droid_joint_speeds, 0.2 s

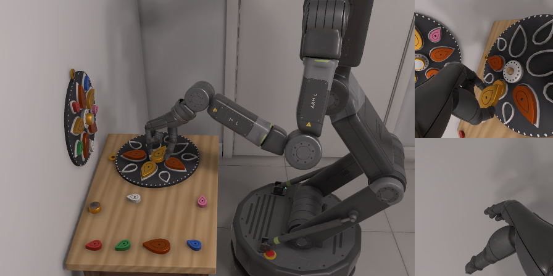R joints 87 36 -64 118 -158 73 -37, 548 -41 1312, 62 76 -19, 78 -61 11, 96, tips 15 -12 123, 21 106 124, 4 106 125, -13 107 122, -28 104 102. L joints -2 25 6 116 11 -73 -13, 417 389 836, 7 39 -92, -98 18 0, 21, tips 15 -20 124, 14 -69 125, 7 -44 64, -10 -41 57, -21 -41 52. Torso joints 335. Base. Camera 0 1349 1685, 21 -76 -61, -96 -27 0

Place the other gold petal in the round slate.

[0.00, 0.00, 0.00, 0.00, 0.00, 0.00, 0.00, 0.00, 0.000, 0.000, 0.000, 0.000, 0.000, 0.000, 0.000, 0.000, 0.000, 0.000, 0.000, 0.000, 0.000, 0.000, 0.000, 0.83, -0.88, -0.83, -0.52, -1.96, -0.86, 1.41, 0.94, 0.000, 0.000, 0.000, 0.000, 0.000, 0.000, 0.000, 0.000, 0.000, 0.000, 0.000, 0.000, 0.000, 0.000, 0.000, -0.002, 0.000, 0.000, 0.00]
